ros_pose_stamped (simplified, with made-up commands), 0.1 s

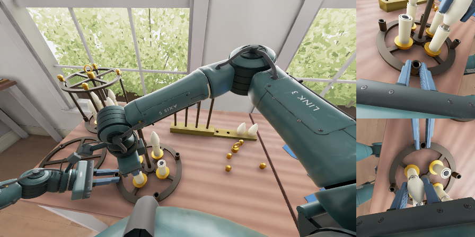R 352 75 124, 13 4 -99, 96 24 14, 34. L 383 163 33, 16 -85 -50, -98 -18 0, 20. Base. Camera 111 -18 513, 74 -16 -66, -21 -98 0
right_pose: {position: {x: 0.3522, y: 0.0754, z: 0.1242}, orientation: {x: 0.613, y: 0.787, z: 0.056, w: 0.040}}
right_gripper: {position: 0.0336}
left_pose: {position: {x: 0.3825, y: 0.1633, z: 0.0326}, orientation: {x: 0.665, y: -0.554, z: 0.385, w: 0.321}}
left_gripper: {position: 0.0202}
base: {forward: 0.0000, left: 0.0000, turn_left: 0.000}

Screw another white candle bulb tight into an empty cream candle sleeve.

right_pose: {position: {x: 0.3527, y: 0.0741, z: 0.1222}, orientation: {x: 0.782, y: 0.619, z: 0.046, w: 0.056}}
right_gripper: {position: 0.0275}
left_pose: {position: {x: 0.3827, y: 0.1632, z: 0.0326}, orientation: {x: 0.665, y: -0.553, z: 0.386, w: 0.320}}
left_gripper: {position: 0.0156}
base: {forward: 0.0002, left: 0.0000, turn_left: 0.000}
